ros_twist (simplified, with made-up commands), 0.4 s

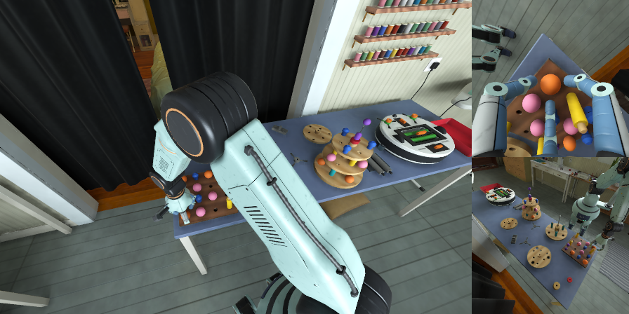R 430 172 51, 0 0 -100, 100 -9 0, 49, tips 0 -32 146, 28 16 146, -28 16 147. Base. Camera 41 170 745, 58 -34 -74, -51 -86 0

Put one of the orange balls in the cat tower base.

twist: {linear: {x: 0.001, y: -0.002, z: -0.040}, angular: {x: 0.00, y: 0.00, z: 0.00}}
gripper: {position: 0.049}
thumb: {thumb_x: 0.000, thumb_y: 0.000, thumb_z: 0.000}
index: {index_x: 0.000, index_y: 0.000, index_z: 0.000}
middle: {middle_x: 0.000, middle_y: 0.000, middle_z: 0.000}
cmd_vel: {linear: {x: 0.000, y: 0.000}, angular: {z: 0.000}}
